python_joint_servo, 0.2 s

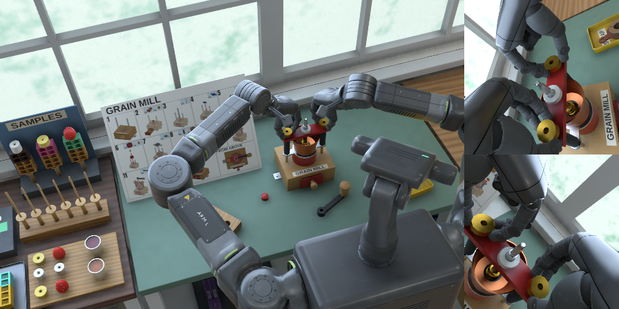R joints 93 39 -78 102 64 -74 47, 550 -112 193, 1 1 -100, 96 29 1, 22, tips 13 27 124, 24 63 125, 7 66 126, -10 43 56, -22 42 51. L joints 101 24 -91 81 101 -56 -7, 553 -4 194, 0 0 -100, -46 89 0, 22, tips 21 -27 125, 25 -65 126, 6 -62 125, -10 -43 56, -22 -42 51. Torso joints 256. Base. Camera -462 348 1387, 63 -12 -77, -26 -96 -7
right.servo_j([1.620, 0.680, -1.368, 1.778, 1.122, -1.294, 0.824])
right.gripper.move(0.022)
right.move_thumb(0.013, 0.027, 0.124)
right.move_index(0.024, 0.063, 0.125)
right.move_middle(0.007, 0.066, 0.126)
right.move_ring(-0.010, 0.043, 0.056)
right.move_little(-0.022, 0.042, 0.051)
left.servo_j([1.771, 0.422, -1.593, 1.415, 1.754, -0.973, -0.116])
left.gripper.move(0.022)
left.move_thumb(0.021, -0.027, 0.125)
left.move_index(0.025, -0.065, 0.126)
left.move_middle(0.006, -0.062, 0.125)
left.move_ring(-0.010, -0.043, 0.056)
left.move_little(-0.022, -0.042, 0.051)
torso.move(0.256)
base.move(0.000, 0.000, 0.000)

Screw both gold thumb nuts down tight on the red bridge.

right.servo_j([1.621, 0.675, -1.369, 1.776, 1.120, -1.299, 0.830])
right.gripper.move(0.025)
right.move_thumb(0.015, 0.025, 0.124)
right.move_index(0.024, 0.065, 0.125)
right.move_middle(0.007, 0.067, 0.126)
right.move_little(-0.021, 0.041, 0.051)
left.servo_j([1.771, 0.421, -1.591, 1.410, 1.756, -0.978, -0.124])
left.gripper.move(0.025)
left.move_thumb(0.019, -0.025, 0.125)
left.move_index(0.025, -0.067, 0.126)
left.move_middle(0.006, -0.065, 0.125)
